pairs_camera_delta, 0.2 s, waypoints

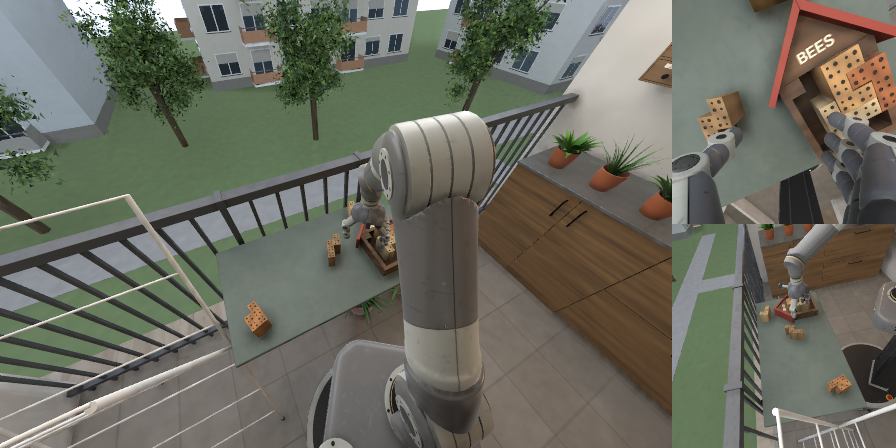R 110 46 855, 0 65 76, 99 9 -8, 111, tips 0 -68 176, 30 66 178, 0 66 178, -30 66 178. Base. Camera 805, 0 -65 -76

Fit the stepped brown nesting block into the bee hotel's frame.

position x=-56 y=+4 z=-4 rotation rx=+0.1 ry=-30.7 rz=-36.4 grip=+1 thumb thumb_x=+0 thumb_y=-1 thumb_z=+0 index index_x=+0 index_y=+0 index_z=+1 middle middle_x=+0 middle_y=+0 middle_z=+0 ring ring_x=+0 ring_y=+0 ring_z=+0 | base forward=-1 left=+0 turn_left=+0.0
